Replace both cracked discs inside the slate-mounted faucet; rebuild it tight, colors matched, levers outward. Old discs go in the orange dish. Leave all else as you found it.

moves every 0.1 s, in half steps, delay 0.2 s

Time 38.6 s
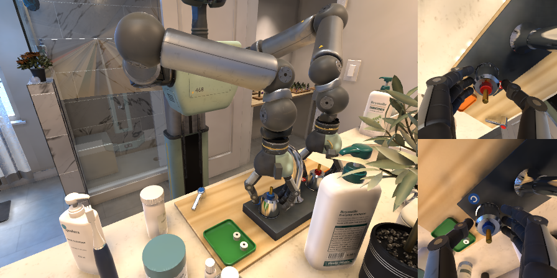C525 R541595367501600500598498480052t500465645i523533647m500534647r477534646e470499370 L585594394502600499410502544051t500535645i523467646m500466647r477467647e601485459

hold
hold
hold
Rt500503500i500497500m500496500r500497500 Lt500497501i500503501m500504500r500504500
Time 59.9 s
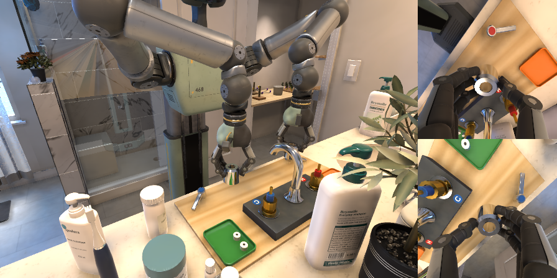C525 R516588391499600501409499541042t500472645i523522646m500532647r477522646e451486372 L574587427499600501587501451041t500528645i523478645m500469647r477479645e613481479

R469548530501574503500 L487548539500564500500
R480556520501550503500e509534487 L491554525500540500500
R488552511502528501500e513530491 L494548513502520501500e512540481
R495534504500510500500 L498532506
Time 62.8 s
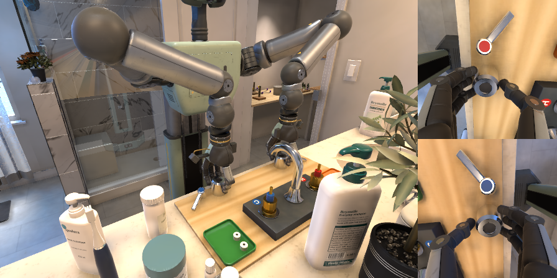C525 R509604397499600502448498585054t500466645i523530646m500538647r477531647e452497368 L571603435499600502552502415053t500534645i523471646m500463647r477471646e616489476

R499460502t500497500i500504500m500501500r500503500 L499456502t500502500i500497500r500497500
R499422502m500500499 L499418502m500501500
R501404503498504499500m500499500r500502500 L499396502500504500500i500498500
R503408499498512499500m500498500e476448523 L499398497500512500500r500499500e485442542
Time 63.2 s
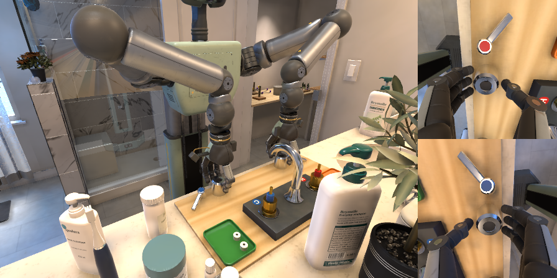C525 R509598397499600502448498585057t500464645i523534647m500538647r477535646e449492369 L571597435499600502552502415054t500536645i523466646m500464646r477466646e616484480

R511430490500528500500 L506428483500532500500m500501500e480456520
R520456480500544500500 L510464469500554500500e482478495
R531478470501562498500 L514488456498576499500e481488478
R536492466501574498500 L515498450499588497500e479490470
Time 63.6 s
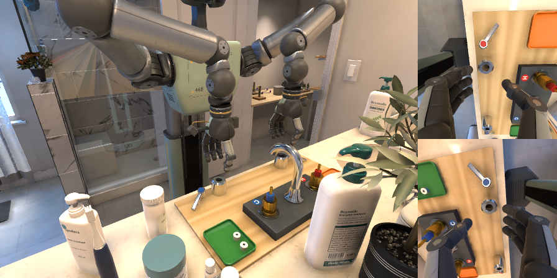C525 R511581396500600501462499592057t500463645i523536647m500537647r477536646e446484373 L572578433500600501536501407054t500536645i523465646m500464646r477465646e612475486

R536496466499584497500 L515500450499596497500e478490467
R536496466499586497500e524492503 L513500454499596497500e477490469
R537496464500588496500e525490506 L514498452499596497500e474490469
R537498464500586496500e524506499 L514498452499594497500e474492469
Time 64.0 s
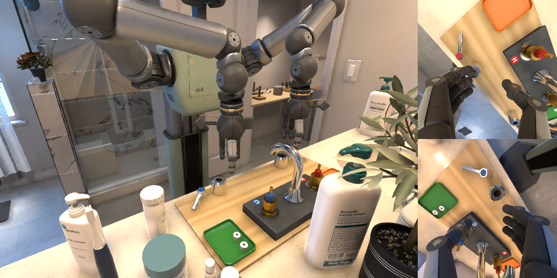C525 R519579388502600501519499598057t500462645i523536647m500537647r477536646e450484373 L575578422502600500470501405054t500537645i523465646m500465646r477465646e607472479

R537500464502586497500e528516494 L517498451499594497500e486508470
R538500463502588497500e528518494 L515500450502594497500e487512468
R541500462503588495500e528520494 L515500450502596497500e487514465
R540498464503588495500e528516497 L515498450502598494500e484512466
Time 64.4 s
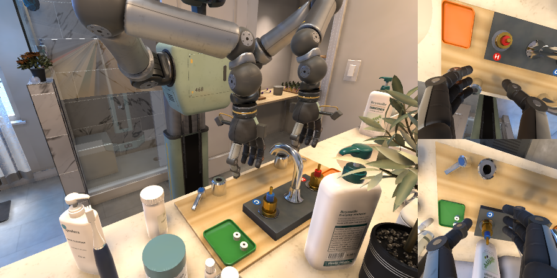C525 R527579379504600500575497566057t500462645i523536647m500537647r477536646e455486372 L579578411504600498415502447054t500537645i523465646m500465646r477465646e603472473

R536498466503584495500e530500505 L514498452503594495500
R535498468503582495500e530500505 L513498454503592495500
R529496473503568495500 L512498463502576497500
R519498481502548497500 L508498477502552497500
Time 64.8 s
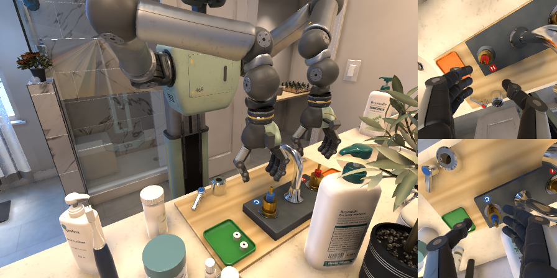C525 R536579371507600499600493507057t500462645i523536647m500537647r477536646e461487373 L583578399506600497402506516054t500537645i523465646m500465646r477465646e598473466

R511498490501526498500 L503498488499528497500
hold
hold
hold
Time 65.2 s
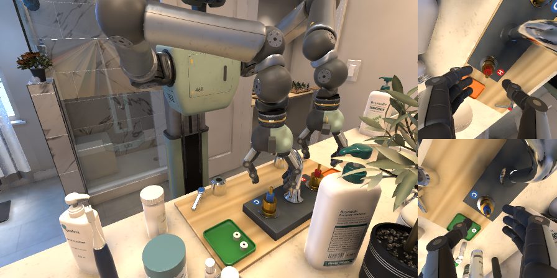C525 R540579367508600499597492476057t500462645i523536647m500537647r477536646e463489372 L584578394507600496413508548054t500537645i523465646m500465646r477465646e595472464

L501498503500500500500
hold
R499514502t500503500i500496500m500496500r500497500 L500514500t500497500i500503500m500503500r500503500
R501540503t500505500i500495500m500495500r500495500 L499540502t500495500i500505500m500505500r500505500
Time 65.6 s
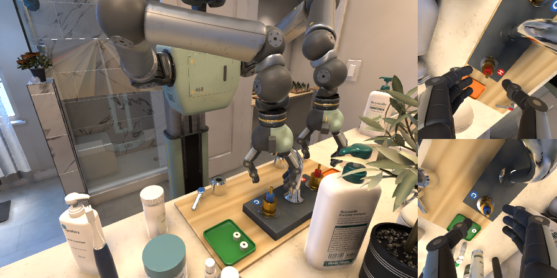C525 R540579367508600498597492476057t500462645i523536647m500537647r477536646e463488372 L584578394507600496413508548054t500537645i523465646m500465646r477465646e595472464

R501560503i500495500m500495500 L501560503m500505500
R502566501t500505500i500495500m500495500r500495500 L501566503t500495500i500505500m500505500r500504500
R499556502t500501500i500499500m500499500r500499500 L499556502t500494499r500503500
R498538503t500507499i500496499m500496499r500497499e509518496 L498538503t500499500i500501500m500501500r500501500
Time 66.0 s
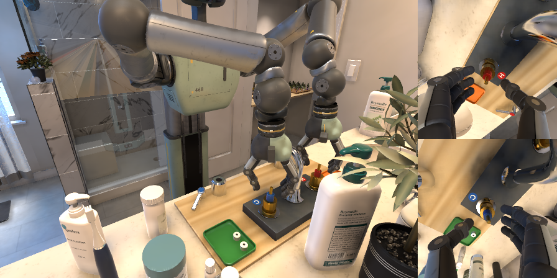C525 R541589367508600498597492477048t500466645i523531647m500532647r477532647e465495370 L585587394507600496413508548046t500533645i523469646m500469647r477469647e597478460

R498518503t500501500i500498500m500498500r500499500 L498520503t500497500i500501500m500502500r500502500
R500506504t500503500i500498500m500498500r500499500 Lt500500501m500501500r500501500
Rt500508498i500495499m500495499r500495499
Rt500501500i500499500m500499500r500500501 Lt500501500
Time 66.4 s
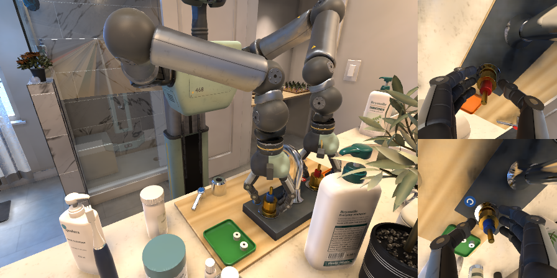C525 R541596367508600498597492477041t500470644i523528646m500529646r477530646e466497369 L585595394507600496412508548040t500529645i523472646m500472647r477472647e598482458

Ri500501500r500500501
hold
Rt500500501i500499501m500499501r500498500 Lt500498500i500501500m500502500r500502500
Rt500504500i500495500m500495500r500494499 Lt500494500i500505500m500505500r500505500
Rt500508500i500491500m500492500r500491499 Lt500491500i500508500m500508500r500508500
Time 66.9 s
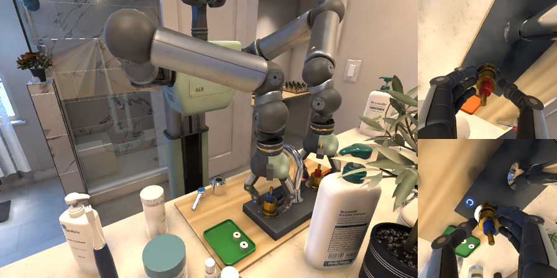C525 R541596367508600498597492477038t500472644i523527646m500528647r477528647e466498369 L585595394507600496413508548040t500530645i523472646m500472647r477472647e598482458

Rt500511500i500489500m500499500r500489500 Lt500489500i500511500m500499500r500510500
Rt500502500i500501500m500499499r500499500 Lt500497500i500501500m500501500r500501500
Rt500508497i500498499m500493498r500499499 Lt500491496i500502499m500507498r500502499
Rt500517492i500494497m500485496r500494497 Lt500482492i500506497m500515496r500506497
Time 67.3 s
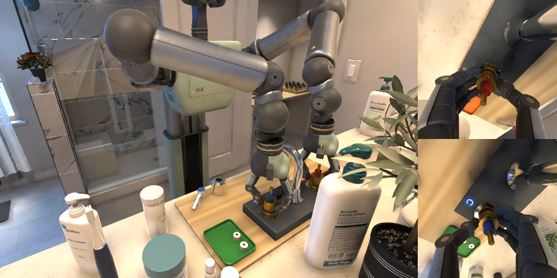C525 R540596367508600498597492477032t500477645i523518647m500527647r477519647e465497369 L584595394507600496413508548033t500523646i523481647m500473647r477481647e598481458

Rt500524488i500488495m500481494r500489496 Lt500475487i500511495m500519494r500511495
Rt500523489 Lt500476489i500509497
Rt500524490i500492498m500477494r500493498 Lt500475489i500507498m500522494r500507498
R502496501t500524490i500494499m500476493 Lm500524493r500504500
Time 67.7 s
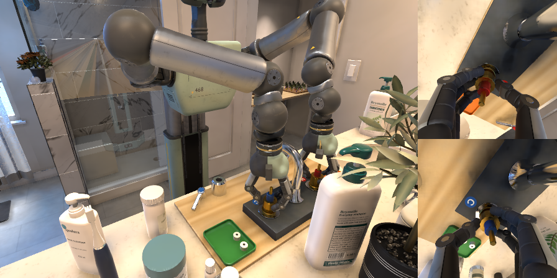C525 R540597367508600498597492477029t500480643i523512643m500527647r477513643e465498369 L584595394507600496413508548030t500520643i523488643m500473647r477488643e598482458

Li500503499
Lr500502500
L503496499500498500500
R502496501500492500500 L503496499500492500500
R502496501498482499500 L503498499500482500500
R503496499498470499500 L503498499500470500500
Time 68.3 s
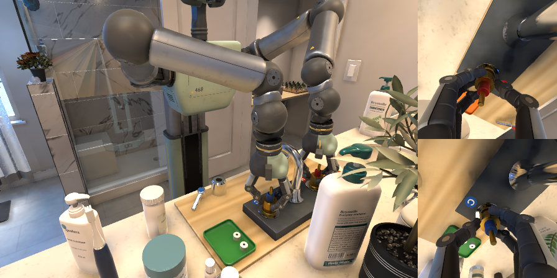C525 R540597367508600498597492477028t500481644i523511644m500527647r477512644e465498369 L584595394507600496412508547029t500520644i523489643m500473647r477490643e598482458

R503496499500458500500 L503496499498456499500
R503496499500442500500 L504496498498440499500e512528493
R503496499497426501500 L504496498500426500500
R504496500497410501500e519478512 L506496499500410500500
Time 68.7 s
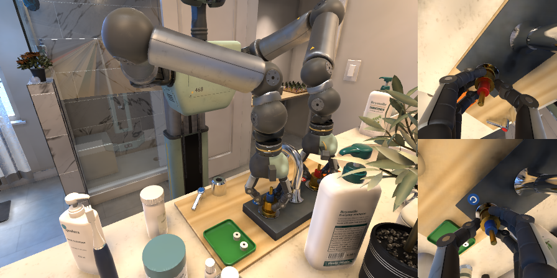C525 R540597367508600501600491503028t500481644i523511644m500527647r477512644e465496370 L584595394509600498403509522029t500520644i523489643m500473647r477490643e599485456

R504496500500396500500 L506496499498396499500
R503496502500392500500 L504496500498390499500
R504496505500394500500 L506496502498392499500
R504496505499394502500 L505496503500392500500e505526492
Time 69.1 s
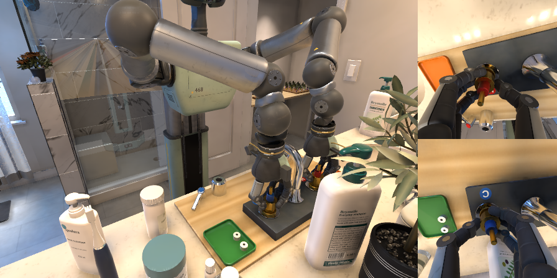C525 R540596366506600506573491567028t500481644i523511644m500527647r477512644e468492372 L584595393507600504411508455029t500520644i523489643m500472647r477490643e600491454

R503496507497392501500e533498512 L505496503500392500500m500525492
R503496507498392499500e529508507 L504496505499390497500e508522498
R502498508500392500500e530508509 L503496507499392497500e506510502
R501496510500390500500e531504510 L503496507500390500500e508508505
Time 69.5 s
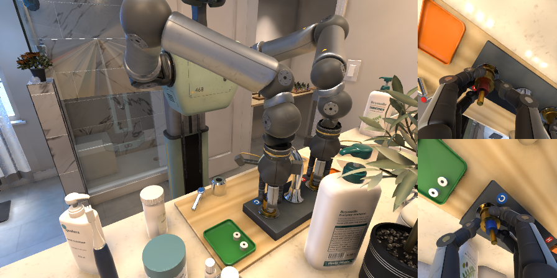C525 R541596366500600508503492600028t500481644i523511644m500527647r477512644e474490375 L585595393502600508471508405029t500520644i523489643m500472647r477490643e602496454

R499496509500394500500e529498514 L502496508500392500500
R499498509497392501500e526500512 L501496510498390499500e514510511
R496498510497392501500e522506507 L499496509498392499500e516510512
R496498510500394500500e519500507 L497496508501394498500e517512514
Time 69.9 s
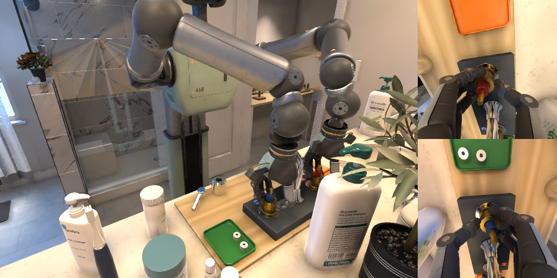C525 R542596366494600506429491570028t500481644i523511644m500527647r477512644e479490377 L586595393496600507550508414029t500520644i523489643m500472647r477490643e606498457

R495498508500392500500e513496509 L496496510500392500500e516510515
R493498507500390500500e509494508 L495496508500390500500e520516517
R493498507498392499500e502500501 L493496507500390500500e519520515
R492498505498392499500e499496502 L492496505501392498500e514508511
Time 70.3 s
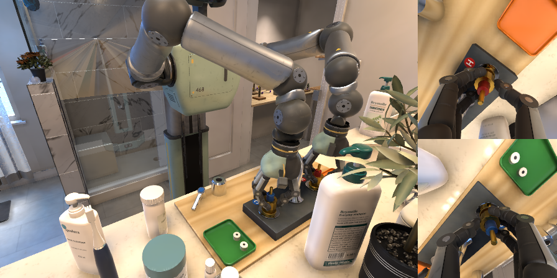C525 R542596367492600500400492497028t500480644i523511644m500526647r477512644e481488379 L587595394492600502597508477029t500520644i523489643m500472647r477490643e611500461

R492498505500392500500e494498498 L491496504501392498500e511508509
R492498502500394500500e492496497 L491496504499394497500e511518509
R492498502500392500500t500523489m500475492e485500493 L492496502498392499500e504504505
R493498500498392499500 L491496499500392500500e498498499
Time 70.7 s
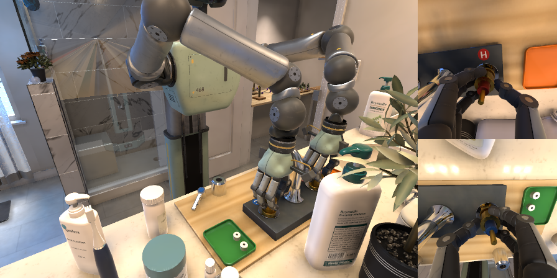C525 R542596368494600494434492425028t500481644i523511644m500527647r477512644e480487379 L586595395493600496583508555029t500520644i523489643m500472647r477490643e614503465

R493498500500400500500 L491496499501400498500e494500491
R496498500500440500500 L494496498498438499500e494498491
R497498498500480500500e498504496 L495498497500476500500
hold
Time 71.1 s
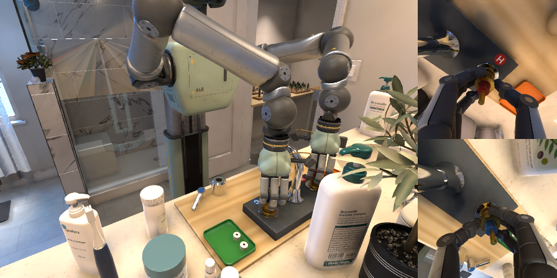C525 R541596368500600491502491400028t500481644i523511644m500527647r477512644e477484379 L586595395498600492525508597029t500520644i523489643m500472647r477490643e614502465

L496496495500500500500t500477490i500502500m500526491r500502499
L497498501500500500500
hold
hold
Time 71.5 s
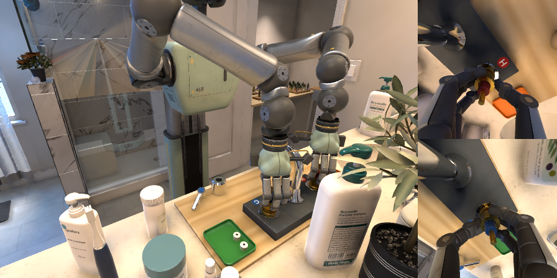C525 R541596368500600491506491401028t500481644i523511644m500527647r477512644e477485378 L586595395498600492520508598029t500520644i523489643m500473647r477490643e614502465

R498498499500500500500
L497498501
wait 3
Rt500522490m500479494r500497499 Lt500478490m500521493
Rt500511496i500498499m500488497r500498499 L497498498t500489496i500501499m500512497r500501499
Rt500499500i500501500m500499500r500500499 L498498496500502500500t500501500i500499500m500501500r500499500
R498498499501502498500m500501500r500501500 Lm500499500
R498498499i500501500 L498498496
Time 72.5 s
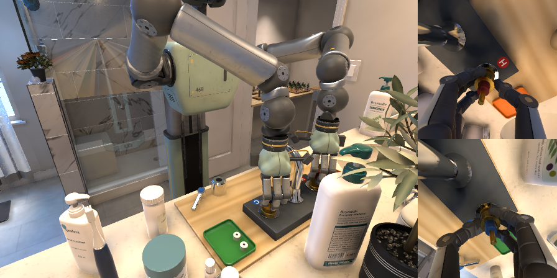C525 R541596368500600491506492401029t500480644i523511644m500527647r477512644e477484378 L586595395498600492520508598030t500520644i523489643m500472647r477490643e614502465

R498498499500502500500t500500499i500501500m500501500r500501500 L497498498501502498500t500499499i500498500m500499500r500498500
Ri500502500m500502500r500502500 Lt500500499i500497500m500498500r500497500
R499498502500502500500t500496500i500507501m500505500r500508501 Lt500504499i500492501m500495500r500491501
R499498502500504500500t500493500i500514501m500505499r500513502 L498498499498504499500t500506500i500484503r500483503
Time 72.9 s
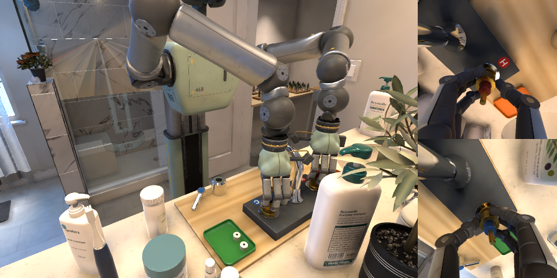C525 R541596368500600492505492400034t500477644i523512644m500528648r477513644e476485378 L586595395498600492521508597034t500523644i523488643m500471647r477490643e614502465

R497500501500512500500t500492500i500513502m500502499r500512502 L499498502500512500500t500507501i500487503m500498500r500482504
R498500503500526500500t500496501m500499500r500508502 L501498503500526500500r500490503
R500498504500558500500i500505501m500498500 L499498502500558500500t500502501m500502500
R501498503500590500500m500497500r500502501 L499498502499590502500m500503500e492486495
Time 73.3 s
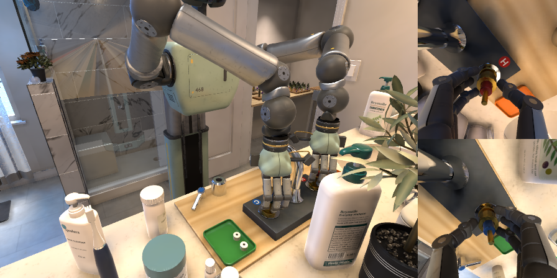C525 R541596367500600492498492400044t500471644i523525646m500532647r477525646e477485378 L586595394498600492528508596044t500529645i523474646m500467647r477473646e614501465

R500498500500606500500 L500498500499606502500i500499500m500503500
R500500500500608500500m500498500 L500498500500608500500m500503500
R500500500500606500500 L500498500500606500500e475478479
R498498499500608500500 L499498497502608501500
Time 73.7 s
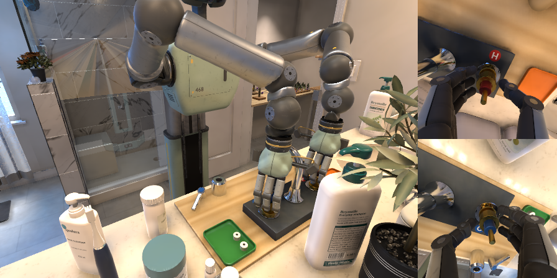C525 R542596368495600494436492423042t500470645i523528646m500530647r477528647e479491376 L586595394493600495581509558043t500530645i523472646m500470647r477472647e612498464

R498498499500608500500 L498498499500608500500
R498498499500608500500e504512498 L497498501500608500500e467474474
R498498499500606500500 L500498500500606500500e468482475
R497498501500606500500e497504498 L497498501500608500500
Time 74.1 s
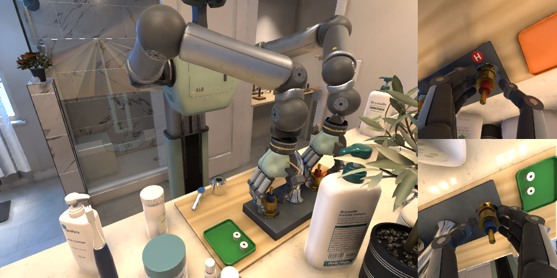C525 R542596367492600500401492494041t500470645i523528646m500529647r477528647e479496374 L586595394492600502598508480041t500530645i523472646m500471647r477472647e606492459

R496500500500606500500 L497498501501606503500e479502477
R497496498500606500500e487508491 L497496501500606500500e487510480
R497500501500608500500e485512490 L494500501500608500500
R497498501500610500500 L494500501500610500500e482502484
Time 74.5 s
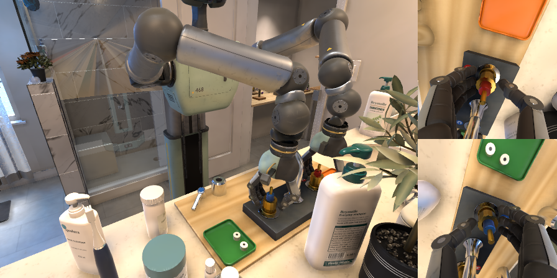C525 R541596367494600506427491568041t500470645i523528646m500529647r477528647e476498373 L586594393495600507553509416041t500530645i523472646m500471647r477472647e601491456

R494498501500608500500e477514488 L496498502500608500500e490504489
R494498501500608500500e476508489 L496498502501608503500e492504490
R498498503500608500500 L496498502501608503500
R497498505501608498500e477520488 L497498505500608500500e496496500
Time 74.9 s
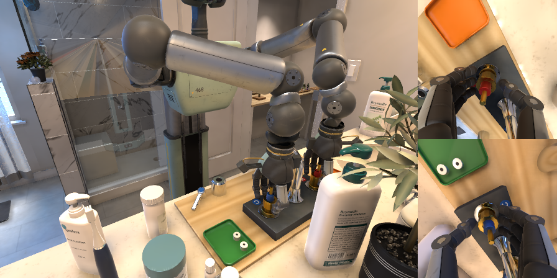C525 R541596367500600508500492600041t500470645i523528646m500529647r477528647e471500370 L585595393502600508475508404041t500530645i523472646m500471647r477472647e599490454

R496498502501606498500e480502494 L498498506500606500500
R498498503500608500500 L498498506499608502500e507500507
R497498505500608500500 L500498504499606502500
R498498506500608500500e497504498 L501500506500606500500
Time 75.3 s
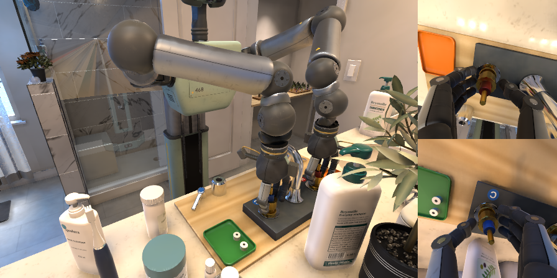C525 R541596367506600506573492568041t500470645i523528646m500529647r477528647e465502368 L585595394507600504412509453041t500530645i523472646m500471647r477472647e599488455

R498498503502608501500e502494501 L501498506500608500500
R500498504501600498500e507488504 L498498506502600501500
R498500506500562500500 L500498504500562500500
R499498502500522500500 L499498502500522500500
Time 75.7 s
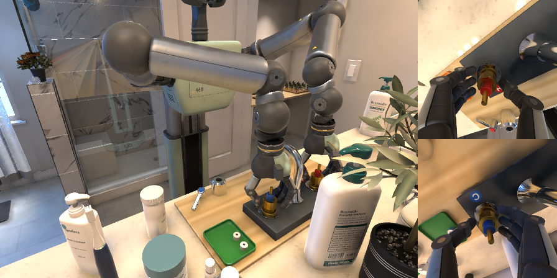C525 R541596367508600500600492495041t500470645i523528646m500529647r477528647e464502368 L585595394508600497405508531041t500530645i523472646m500471647r477472647e598482458

hold
hold
Rt500502500i500499501m500498500r500498500 Lt500498500i500501500m500503500r500502500
R500498504500498500500t500506500i500496501m500494500r500495500 Lt500494500i500505500m500506500r500506500
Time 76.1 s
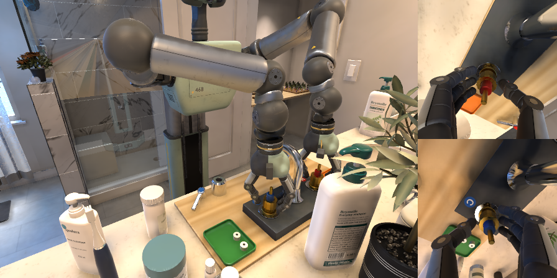C525 R541596367508600498597492476041t500470645i523528646m500529647r477528647e465502368 L585595394508600496413508548041t500530645i523472646m500471647r477472647e598482458

Ri500495500r500495500 L500498504499498502500
R499498502500496500500t500506500i500494500m500499500r500495500 L501498503499496502500t500494500i500505500m500506500r500506500
R499498502500488500500t500505500i500494500r500495500 L499498502500488500500t500494500i500505500m500501499r500505500
R499498502500474500500t500510497i500495499m500493498r500496499 L499498502501474498500t500499499i500499500m500502499r500501499
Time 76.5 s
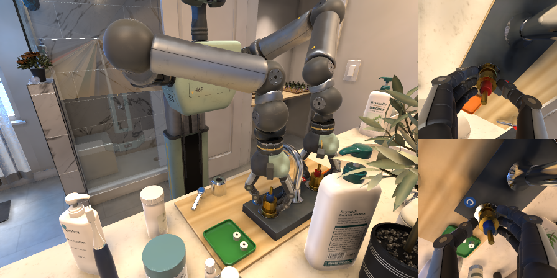C525 R541596367508600498597492477034t500475645i523524647m500526647r477523647e465502368 L585595394507600496412508547033t500526645i523476646m500475647r477477647e599482458

R498498499498442499500t500518493i500492497m500487496r500492497e504486505 L497498501501442498500t500489496i500503499m500507498r500504498
R499498497498410499500t500521490i500491496m500485495r500491496 L498498499498410499500t500481492i500508497m500513496r500508497
R501496498500396500500t500517493i500495498m500486496r500495498 L499498497498396499500t500478491i500510497m500515496r500510497
R504496500500390500500t500517494i500497499m500483496r500496499e523478512 L502498497498390499500t500480492r500507498
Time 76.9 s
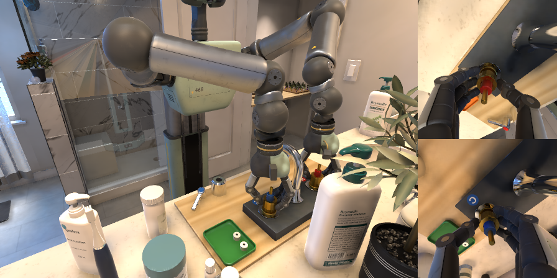C525 R540596367508600501599492510030t500478644i523516645m500526647r477516645e465499369 L585595394508600499402508517030t500523645i523479646m500475647r477481645e599485457

R504496500498390499500t500515495i500499500 L504498498498390499500t500481493m500517495r500504499
R505496503498392499500 L506496499498392499500t500483494m500518495
R505496503499390502500t500514495i500500501m500484496r500497500e538472522 L504498500500390500500t500485495i500501500r500500501
R505496503499392502500t500514495i500501501m500485496r500498500 L506498502500392500500t500486495m500516496r500499501
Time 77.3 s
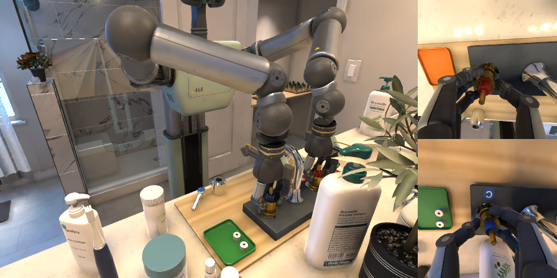C525 R540596366506600507561491579030t500479644i523512644m500526647r477515645e468494371 L584595393506600505421508440029t500521644i523486644m500474647r477489643e601492454

R506496506500390500500t500513496i500502501m500486497r500499500 L505498503499392497500t500488496i500500501m500513497r500498501e505518496
R505496508500392500500t500512496m500487497e534494514 L505498503499392497500t500489496i500499500e504510500
R502498508498390499500t500511496i500502500r500500499e530506509 L504498505500392500500t500490497i500499500m500512497r500498500e511512505
R502498508498390499500t500510496m500488497r500501500e527506510 L506498506500392500500t500492497i500498500r500498500e513510509
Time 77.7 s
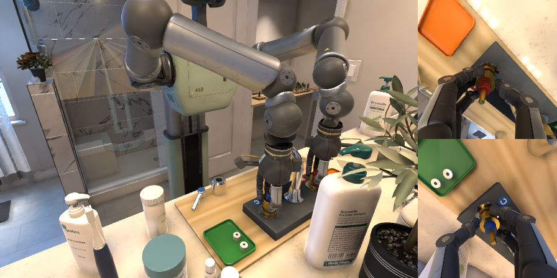C525 R541596366499600509484491598030t500478645i523513645m500526647r477515645e476490376 L585595393501600508490508401029t500521644i523486644m500474647r477488644e603496454

R501498510499392502500t500510497i500502500m500489497e527502510 L503498507499392497500t500492498m500514497r500498501e516514512
R501498510499392502500e525502509 L502498508499392497500i500498501m500513497e516510512
R501498510500390500500t500512496i500500501r500499500e519502507 L502498508500390500500t500491497
R498498511500390500500i500499500m500489497e513498509 L500498507500392500500e523520517
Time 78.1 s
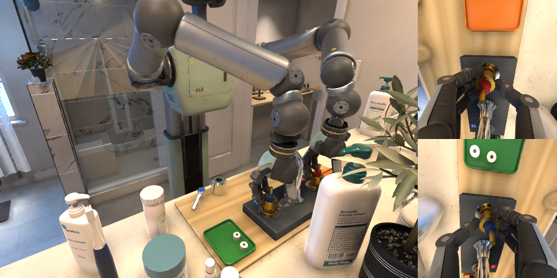C525 R542596366493600505418492556030t500477645i523515645m500526647r477516645e480489378 L586594393495600506565508425030t500522645i523484644m500474647r477486645e607498457

R496498510500392500500m500488497r500498500e510496506 L500498507500394500500e515508517
R496498510500394500500r500499500e506494506 L499498509499394497500t500492497
R496498507498392499500e498500499 L497498508499392497500
R494498506498392499500e496496500 L496498507500392500500e513510513
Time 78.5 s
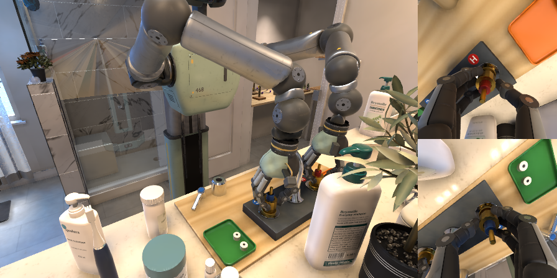C525 R542596367492600499403492478030t500478645i523515645m500526647r477515645e481488379 L586594394492600500600508496030t500522645i523483645m500474647r477485645e611500462

R494498506500392500500t500510497e490498496 L496498507500392500500e506500509
R492498505499392502500t500509497m500488497e489496498 L494498506501392498500e505508503
R493498503498392499500i500501500r500501500e491486504 L495498504501392498500e501502498
R494498501500398500500 L495498504498398499500e498496499
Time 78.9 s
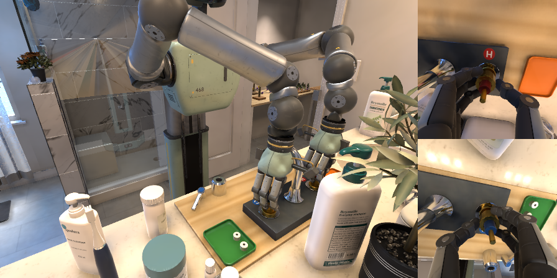C525 R542596368496600493450492414030t500479645i523515645m500526647r477515645e479486379 L586594394494600494571508570030t500522645i523483645m500474647r477485645e614502465

R494498501500438500500 L493498503498438499500t500490498i500501500m500513497r500501500
R497498501 L496498502500478500500
L497500501
R497498501500500500500 Lt500492497m500512497
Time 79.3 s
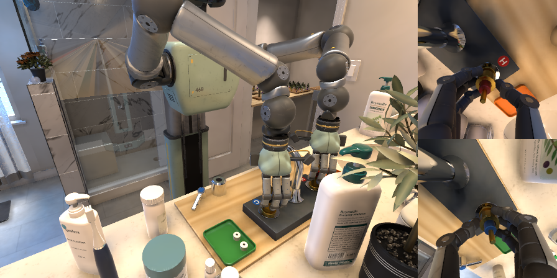C525 R541596368500600492506492401030t500479645i523516645m500526647r477515645e477483380 L586594395498600492520509598030t500522645i523484645m500474647r477486645e614501465

Lt500493497i500499500m500511497r500499500
Rt500507498m500490498 Lt500495498m500508498
Rt500502499m500497499 Lt500498500m500503500
Rt500499500m500501500 L497498501500502500500t500500501m500499500
R497498501500502500500i500501500r500501500
R497498501500504500500t500499500i500502500m500501500r500502500 L497500501500504500500t500501500i500499500m500499500r500499500
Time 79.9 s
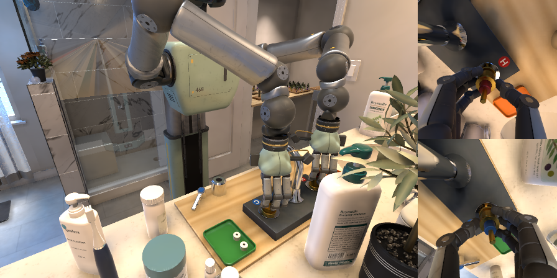C525 R541596368500600492506492401032t500478645i523516645m500527647r477515645e477483380 L586594395498600492520508598031t500523645i523483645m500474648r477485645e614501465

R499498502500512500500i500502500m500501500r500502500 L497500501500512500500m500499500
R499498502500526500500t500497500i500504500m500503500r500504500 L499498502500524500500t500503499i500497500m500497500r500497500
R500500500501558498500t500493500i500508501m500505500r500509501 L500498500500558500500t500507499i500492501m500494500r500490501
R502500501501590498500t500492500i500509501m500503499r500509501 L500498500500590500500i500491501m500496499r500489501e490482494
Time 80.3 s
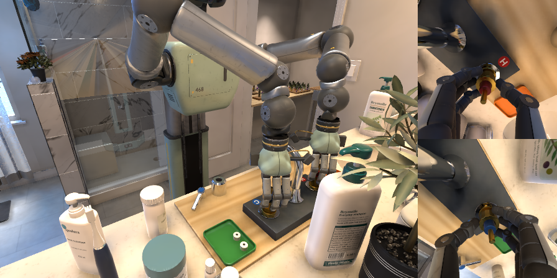C525 R541596368499600492499492400035t500476645i523518645m500529647r477517645e478484379 L585594394497600492527508596034t500524646i523482645m500472648r477484645e614501465

R500498500500606500500t500496500i500507501m500501499r500507501 L500498500500606500500t500504500m500499499r500491501
R499498502500606500500m500498500r500504501 L500498500500608500500t500501500i500496500m500502499
R499498502500608500500i500502501m500497500 L500498500500608500500i500497500m500503500e477478483
R500498500500608500500m500497500 L500498500501608503500
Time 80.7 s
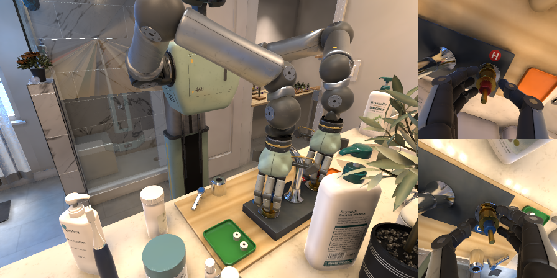C525 R542596367495600494437492423044t500470645i523526646m500532647r477526646e479489377 L586594394493600495581508558044t500530645i523474646m500469647r477474646e612497464

R498498499500610500500i500501500r500501500 L498498499502610501500r500499500
R498500499500608500500 L498498499500608500500e465474473
R498500499500608500500e502514497 L498498499499608502500e468482475
R498498499500606500500 L497498501499608502500e475494477
